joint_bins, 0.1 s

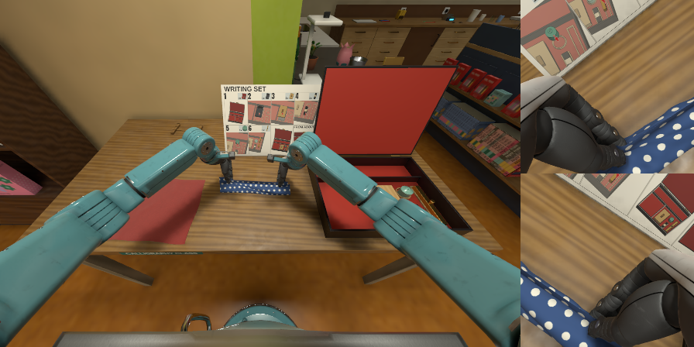R joints 55 16 -52 79 35 -81 53, 557 -76 843, -27 19 -94, 96 -6 -29, 0, tips 15 40 125, 21 50 126, 4 49 126. L joints 59 22 -55 74 46 -74 41, 576 121 844, -29 -15 -94, -96 6 28, 0, tips 13 -39 125, 22 -48 125, 5 -48 125. Torso joints 310. Base. Head 0 49. Camera 146 0 1362, 66 0 -75, 0 -100 0

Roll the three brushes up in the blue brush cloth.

130 126 129 120 132 127 124 0 128 128 128 128 128 128 128 128 128 130 125 129 119 132 127 123 0 128 128 128 128 128 128 128 128 128 128 128 128 128 128 128
